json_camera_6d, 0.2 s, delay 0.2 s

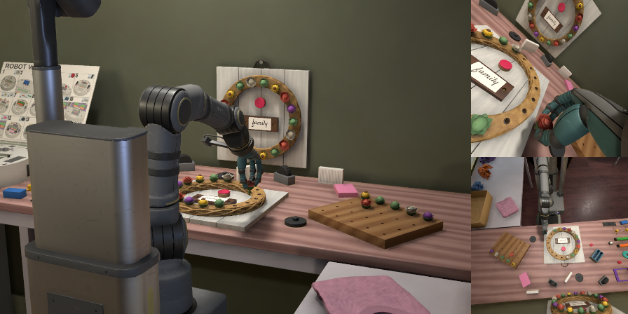R 37 69 1726, 1 97 25, 59 -21 78, 21, tips 13 22 104, 20 56 105, 5 56 104. Base. Camera 1381, 0 -97 -25
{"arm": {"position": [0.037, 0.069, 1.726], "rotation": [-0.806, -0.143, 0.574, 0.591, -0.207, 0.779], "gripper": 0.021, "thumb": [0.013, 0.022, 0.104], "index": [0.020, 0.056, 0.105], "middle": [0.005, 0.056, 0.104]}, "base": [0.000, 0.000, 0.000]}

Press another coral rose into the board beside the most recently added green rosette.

{"arm": {"position": [-0.001, 0.089, 1.751], "rotation": [-0.832, -0.133, 0.539, 0.555, -0.213, 0.804], "gripper": 0.007, "thumb": [0.014, 0.035, 0.100], "index": [0.019, 0.049, 0.103], "middle": [0.005, 0.050, 0.102]}, "base": [0.000, 0.000, 0.000]}
